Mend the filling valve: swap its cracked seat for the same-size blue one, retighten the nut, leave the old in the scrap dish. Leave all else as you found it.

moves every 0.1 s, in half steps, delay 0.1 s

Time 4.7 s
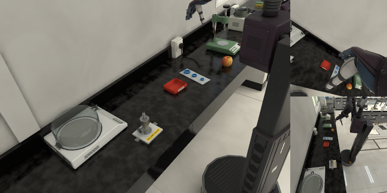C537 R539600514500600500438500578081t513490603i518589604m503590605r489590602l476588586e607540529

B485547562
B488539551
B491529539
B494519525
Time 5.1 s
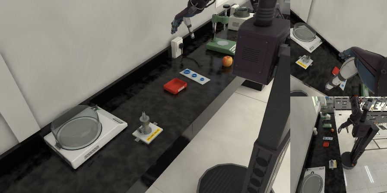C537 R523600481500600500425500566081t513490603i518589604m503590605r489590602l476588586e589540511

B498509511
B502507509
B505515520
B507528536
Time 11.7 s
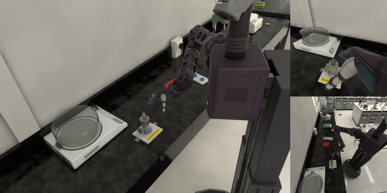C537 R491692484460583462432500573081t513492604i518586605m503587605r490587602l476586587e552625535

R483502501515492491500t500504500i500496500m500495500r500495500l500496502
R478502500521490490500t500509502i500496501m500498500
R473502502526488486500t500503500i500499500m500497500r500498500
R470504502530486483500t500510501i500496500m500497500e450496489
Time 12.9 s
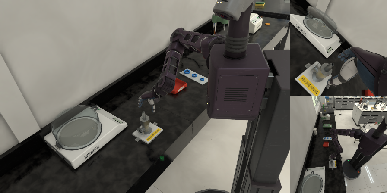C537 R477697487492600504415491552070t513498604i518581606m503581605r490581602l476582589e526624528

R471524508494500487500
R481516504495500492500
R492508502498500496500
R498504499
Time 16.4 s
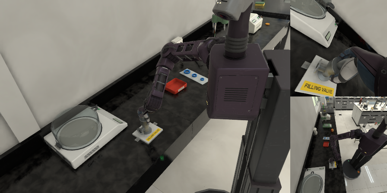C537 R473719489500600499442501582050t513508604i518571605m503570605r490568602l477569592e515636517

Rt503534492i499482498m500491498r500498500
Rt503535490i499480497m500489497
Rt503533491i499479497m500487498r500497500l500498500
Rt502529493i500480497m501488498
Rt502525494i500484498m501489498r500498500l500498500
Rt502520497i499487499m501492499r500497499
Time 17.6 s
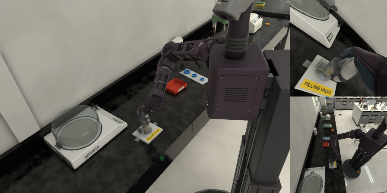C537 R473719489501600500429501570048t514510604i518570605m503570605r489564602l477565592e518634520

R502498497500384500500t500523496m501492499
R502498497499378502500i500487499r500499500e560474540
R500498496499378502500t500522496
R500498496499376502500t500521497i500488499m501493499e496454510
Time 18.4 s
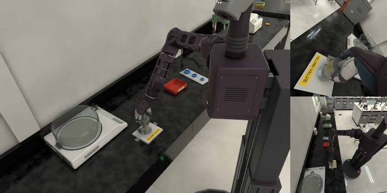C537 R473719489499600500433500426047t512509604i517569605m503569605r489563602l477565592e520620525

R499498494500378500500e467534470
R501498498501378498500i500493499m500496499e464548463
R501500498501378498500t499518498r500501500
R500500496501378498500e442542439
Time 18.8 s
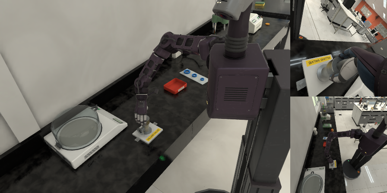C537 R473719489499600500509500400048t513509604i518569605m503569605r489562602l477565592e512627517

R500500496501388498500t500518498i499491499r500499500
R500498496501402498500t500519497i499490499m501494499
R500498496500432500500
R502500494500466500500
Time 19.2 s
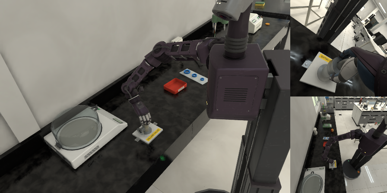C537 R473718489500600500572500431047t513509604i517569605m503569605r489563602l477565592e503631507

R502500494
hold
hold
R502498494500500500500t499510499i500495500m500497500r500501500
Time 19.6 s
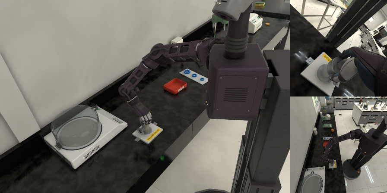C537 R473719489500600500578500437048t513509604i518569605m503569605r489562602l477565592e502631506

R502498494500502500500t499500500i499500500m499500500r500501500
R502500494500522500500t500498500i500502500m500502500r500502500l500502500
R500500496500548500500t500496500i500504500m500505500r500504500l500505500
R502500497502582501500t500494500i500507500m501506500r500512500l500510500
R503498499502606501500i500504500r500512500
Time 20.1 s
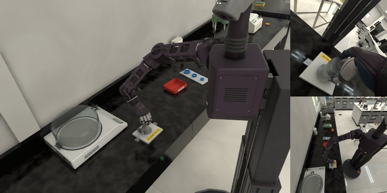C537 R473719489500600500564500423055t513505604i517573605m503573605r489566602l477569592e506631511

R501498498500620500500t500498500r500508500l501504500
R501498498499624502500l500502499
R500498496499624502500t499501500
R500496496499626502500
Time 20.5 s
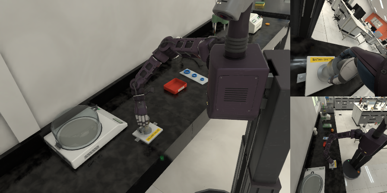C537 R473719489500600501490501400061t513502604i517576605m504576605r489576602l477576591e520627523

R499496494499624502500l501500500
R498498496499624502500l501499501
R495498497499624502500e483468496
R498498499499624502500l499501500e501508498
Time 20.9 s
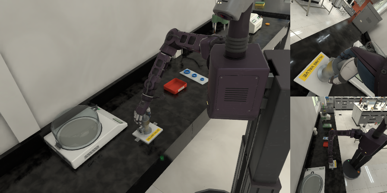C537 R473719488500600500420500440060t512502604i517575605m504576605r489576602l477577591e520620525

R503500502501624498500t500501500e523542505
R505500503501624498500i500494500m500495500r500496500l499496500e529570499
R503502502501622498500
R503500499501620498500i500494500m500495500r500496500l500494500
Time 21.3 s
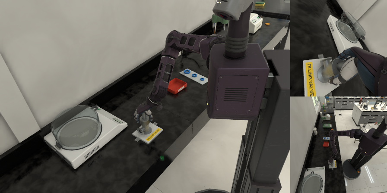C537 R473719488500600499402501520057t512503604i517572605m504573605r489574602l477573592e524630525

R499500497503612499500i500496500m500495500r500495500l500497500
R499500497503596499500t500506500i500497500m500499499r500493500l500496500e453530458
R502502497502560501500t501518499i500492499m500497499
R502500497502522501500t502531495i500485498m500494498
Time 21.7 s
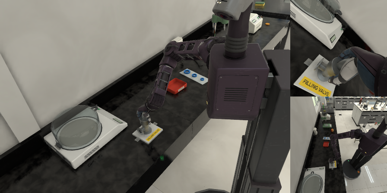C537 R473719489500600499438501578051t512506604i518569605m504570605r489567602l477568592e516637518

R502498497500478500500t503536492i499481497m500490499e503486507
R501498498500442500500t503531493
R501498498500408500500i499479496m500487498r500496500l500496500
R501500498500388500500t501525494i499482497m501489498
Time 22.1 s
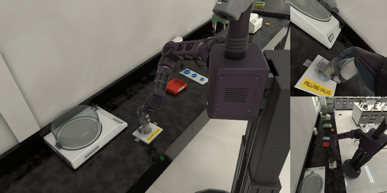C537 R473719488500600500424500565046t513510605i518569605m503570605r489565602l477567592e520633521

R501500498500378500500t500521496i500485498m501492499
R501498498500376500500t499517497i500488499m501493499r501497499e531458529
R502498497500374500500t498514498i500490499m500495499
R502498497499376502500t498512499i499491500r500498500
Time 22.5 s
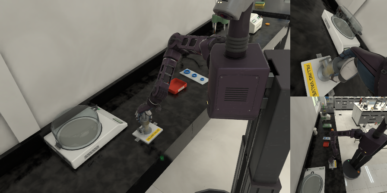C537 R473719488501600500400501491047t514509604i518568605m503569605r489562602l476563592e526625527

R502498497499374502500t498511499i499492499r500499500
R501498498500376500500t498512499i500492499
R501498498500376500500t499516498i500491499e457506475
R499498497500376500500t499518498i500490499m501495499e471532475
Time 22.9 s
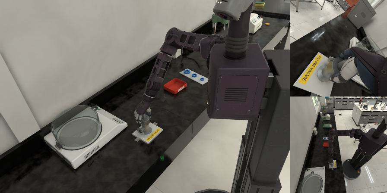C537 R473719488500600500440500420048t513507604i518567605m503568605r489562602l476563592e519621524

R500500500503376499500t499520498r500497499e467546467
R500500500503378499500t499519498
R500500500500378500500t499518498r500498500
R498500499500380500500
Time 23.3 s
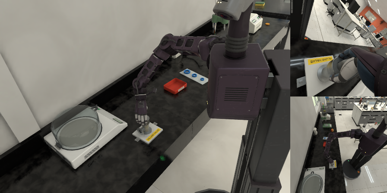C537 R474719489500600501518501402047t513508604i518567605m503568605r489561602l476563592e511628516

R498500499500392500500
R499500497500414500500
R498500496500448500500
hold
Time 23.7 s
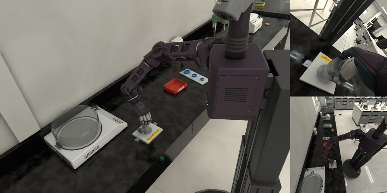C537 R474718489500600500575500434047t513508604i518567605m503568605r489562602l476563592e502631506

hold
hold
Rt499509500i500495500m500497500r500499500
R500500496502502501500t500499500i500499500m500499500r500499500
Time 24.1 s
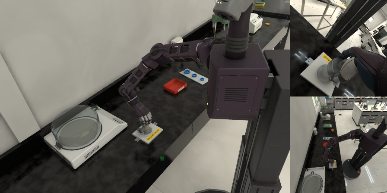C537 R474718489500600500578500437048t513508605i518568605m504568605r489562602l476563592e502631506

R500500496500520500500t500498500i500502500m500502500r500502500l500502500
R500500496500548500500t500496500i500504500m500504500r500505500l500505500
R499500497500580500500t500495500i500508500m500507500r500512500l500511500
R501498498500606500500t500496500i499507500r500513500l500512499e556484562
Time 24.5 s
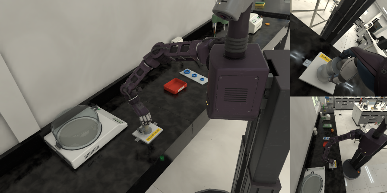C537 R473719489500600500557500418056t513504605i518572606m503572605r489567603l476569592e506630511

R502498497500620500500t499499500i499503500m500503500
R502498497499624502500
R502498497499622502500
R499498497499624502500t500501500
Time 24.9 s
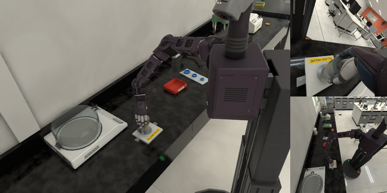C537 R473719489500600501480501402061t512502605i517576606m503575605r489576603l476577591e518626523

R500496496500624500500
R499496494499624502500
R498496496499624502500e504484505
R499498497499624502500e516518505
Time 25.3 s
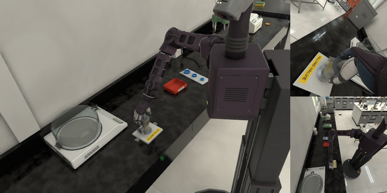C537 R472718488500600499414499449060t512503605i517576606m503575605r489576603l476577591e522620526

R504502500501624498500e532554506
R504502500501622498500t500505500i500495500m500495500r500495500l500493501e525570497
R503500502501622498500i500491500r500491500l500492501
R501500498501620498500i500496500m500495500r500496500
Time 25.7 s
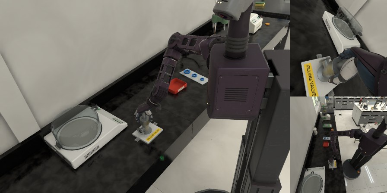C537 R473718489500600499405501530053t513506605i517571606m504572605r489572603l477571592e525631525

R499500497503610499500t500504500i500496500m500495500r500495500e460548458
R500502496503594499500t500504500i500501500e447522457
R501500498502560501500t501506500i500497500m500499500r500496500l500498500e452498467
Rt502520498i500490499m500495499
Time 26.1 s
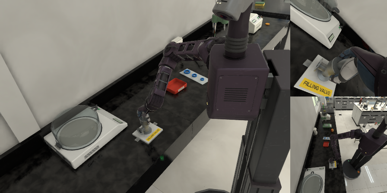C537 R473719489500600499440501580050t512508605i518571606m504570605r489567603l476569592e516636518

R501498498500480500500t503533493i499482497m500491498
R501498498500444500500t503536490i499480496m500489497
R501498498500412500500t502534490i499479496m500487497r500497500l500497500
R501498498500392500500t501530492i500481497m501488498
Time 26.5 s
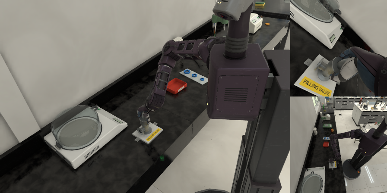C537 R473719489501600499420501559046t514511605i517569605m503570605r489565603l476567592e519633521

R501498498500380500500t500525495i500484498m501490499e560474543
R500498496501374503500t499520496i500488498m501492499
R500498496501374503500t498514498i500491499m500494499e518456521
R500498496499374502500t498510499i500493500m500495500
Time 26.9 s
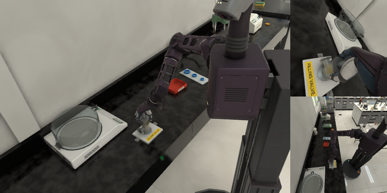C537 R473719489500600500402500483047t513510604i518569605m503570605r489564603l476565592e527627527

R499498497500376500500t499508500i500494500
R501498498500376500500t500510499m501495499
R501498498500376500500t500515498i499493499m501495499e452490472
R501498498500376500500t501521497i499490499m501494499e462518471
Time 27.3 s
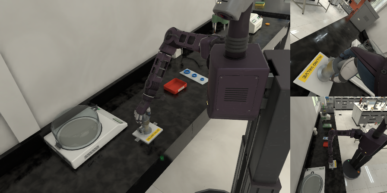C537 R473718488499600500446500416048t513508605i518568605m504568605r489563603l476565592e519620524

R501498498501376498500t500525496i499489499m500493499e464544467
R501498498501374498500t500524496
R501500498501376498500t499521497i500490499m500494499
R499500497500378500500t499519497
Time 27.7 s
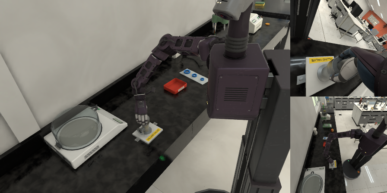C537 R474718489500600500526500403047t513509604i517569606m503569606r489563603l476565592e510627516

R499498497500390500500t499518498i500490499
R500498496500410500500t499517498
R500500496502444501500i499491499
hold
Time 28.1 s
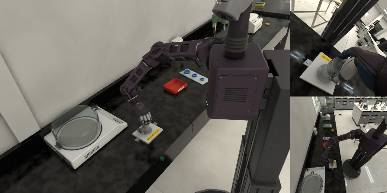C537 R473718489500600500576500435047t513509605i518569606m503569606r489563603l476565592e502630506

R500498496500494500500
hold
R500500496
hold
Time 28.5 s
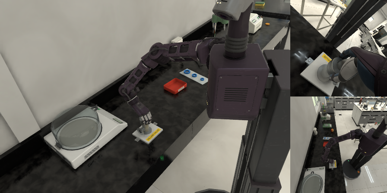C537 R473718489500600500578500437047t513509605i517569606m503569605r489563603l476565592e501630506

Rt499510499i500495499m500497499
R500500496502498501500t500501500i500499500m500499500
R500498496502508501500t500498500i500502500m500502500r500502500l500502500
R502498497500530500500t500496500i500504500m500504500r500505500l500505500
R502500497500562500500t499494500i500507500m500507500r500512500l500509500
R504500498500592500500m500505500r500511500l501509500e557504560
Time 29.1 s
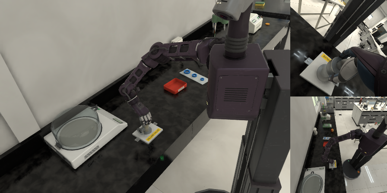C537 R473718489500600500569500428054t514505605i518572605m503572605r489567603l476568592e504629509

R503498499500614500500t499498500i500502500
R503498499500622500500
R501498498500624500500t500501500l500502499
R500498496499622502500t500501500
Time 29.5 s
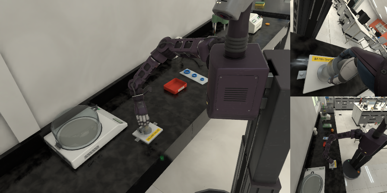C537 R474719489501600501502501400061t513502605i518576605m503576605r489576603l477576591e517628521

R500496496499624502500
R499496494499624502500
R499496494499624502500e492462502
R497498498499622502500
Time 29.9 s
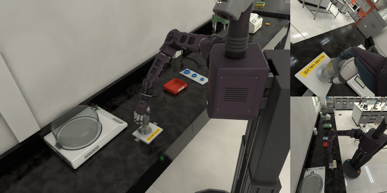C537 R473718488500600500427500432060t513503605i518575605m503576605r489576603l477577591e521620526

R502502501500622500500e512524503
R503502502500622500500e528562504
R505500503501624498500i500495500m500495500r500496499l500491501e522574495
R503500502502622497500
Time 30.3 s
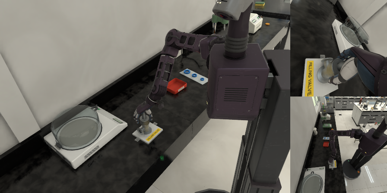C537 R472718488500600499400500507060t513503605i518575605m503576605r489576603l477577591e524628526

R502500497501618498500m500495500r500495500
R500500496503608499500i500495500m500495500r500495500e459544457
R499500497503582499500t500505500i500498500m500499500r500495500e452518460
R499500497502544501500t500516499i500493499m500496499r500495500l500499500
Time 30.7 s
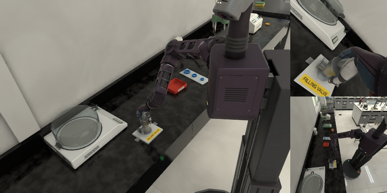C537 R473718489500600499433501574055t513503605i518571605m503570606r489569602l477569591e517636518

R501500498500502500500t501529496i499486498m500493498e487490494
R502498497500462500500t503536492i499481497m500490498e509480515
R501498498500428500500t503532493i499482497
R502498497500402500500i500479496m501487498r500496500l500495500
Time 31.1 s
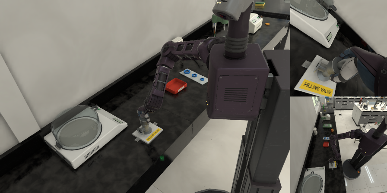C537 R473718489501600500430501571047t513510605i517569605m503569605r489565602l477568591e518633520

R501498498500384500500t501528494i500480497m501488498e561472546
R500498496500376500500t500523495i500484498m501490498
R500498496499374502500t499519497i499487499m501492499
R500500496499376502500t499515498i499489499m501493499
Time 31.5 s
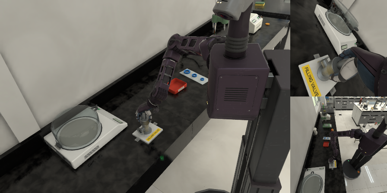C537 R473718489501600500400501504047t514509605i518569605m503569605r489562602l477563591e527627527

R502498497499374502500t499513498i500490499m501494499
R502498497499374502500t499512499i500491499
R502498497500378500500e446480473
R502498497500378500500t500515498i500491499e454506471
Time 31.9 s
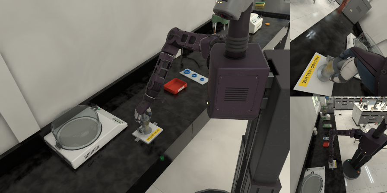C537 R473718488499600500431500428048t512508604i518568605m503568605r489562602l477563591e520620525

R501498498501378498500t500519498i500491499e464532470
R503498499501378498500t501523497i499489499m500494499e463548465
R503500499501378498500t501521497i499489499
R501500498501378498500t500519498e445542441
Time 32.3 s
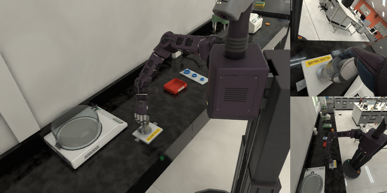C537 R473718489499600500506500400047t513508605i518568605m503568605r489562602l477563591e512627518

R501498498501386498500t500518498r501498500
R501500498500402500500t500517498i500489499
R501500498500428500500
R502500497500462500500t499516498
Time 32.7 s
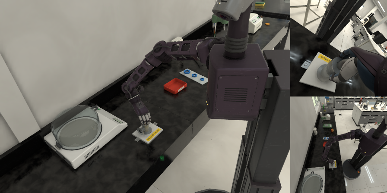C537 R473718489500600500571500429047t513508605i518569605m503568605r490561602l477563591e503631508

Rm501494499
hold
Rt499516498i500490499r500499500
Rt500513499i500492499m500495499
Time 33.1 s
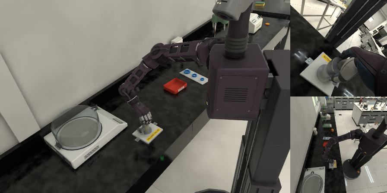C537 R473718489500600500578500437048t513508604i518568605m503568605r490561602l477563591e502631507

R501498498502498501500t500505500i500497500m500498500
R501500498502500501500t500499500i500501500m500501500r500501500l500501500
R501500498500520500500t500497500i500503500m500503500r500503500l500503500
R502500497500546500500t500495500i500505500m500505500r500506500l500506500
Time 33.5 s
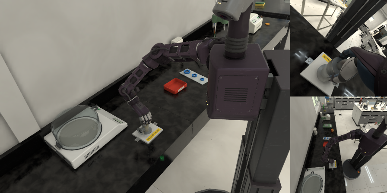C537 R473718489500600500575500434051t513506604i518570605m503570606r490562602l477564592e503631507

R502498497500578500500t500495500i499507500m500507500r500513500l501512500
R502498497500604500500t500498500i499504500m500505500r500512500
R502498497500618500500
R501498498500622500500l500502499
